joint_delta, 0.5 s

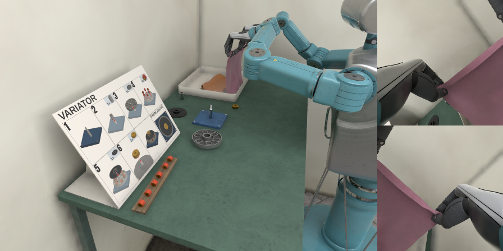R joints 83 25 -32 88 36 -74 19, 735 -178 223, 42 12 -90, 87 22 44, 0, tips 16 33 124, 18 46 124, 5 45 125. L joints 109 6 -75 82 28 -98 77, 685 17 224, 42 11 -90, -87 -22 -43, 0, tips 14 -36 124, 18 -48 125, 4 -44 124. Torso joints 159. Base. Camera -22 1084 565, 58 -64 -50, -74 -67 0

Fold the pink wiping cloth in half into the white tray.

R491475493438473582479500t501513496i501490496m500496498 L481501479458454560501501t503487496i502511495m501503498
